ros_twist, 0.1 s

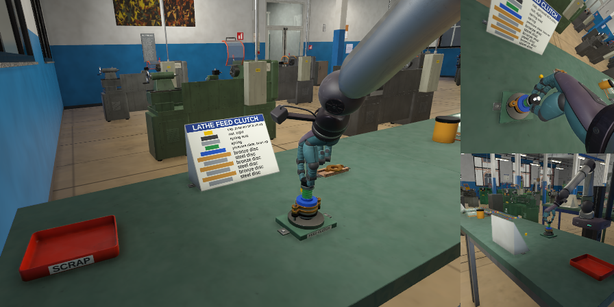R 492 -85 121, -1 0 -100, 85 -52 -1, 19, tips 15 30 124, 24 65 126, 3 63 125, -10 43 56, -22 42 51. Base. Camera 73 385 395, 80 -50 -32, -54 -84 -3

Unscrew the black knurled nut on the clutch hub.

twist: {linear: {x: 0.004, y: -0.014, z: 0.000}, angular: {x: -0.03, y: 0.03, z: 0.67}}
gripper: {position: 0.004}
thumb: {thumb_x: 0.000, thumb_y: 0.000, thumb_z: 0.000}
index: {index_x: 0.000, index_y: 0.000, index_z: 0.000}
middle: {middle_x: 0.000, middle_y: 0.000, middle_z: 0.000}
ring: {ring_x: 0.000, ring_y: 0.000, ring_z: 0.000}
little: {little_x: 0.000, little_y: 0.000, little_z: 0.000}
cmd_vel: {linear: {x: 0.000, y: 0.000}, angular: {z: 0.00}}
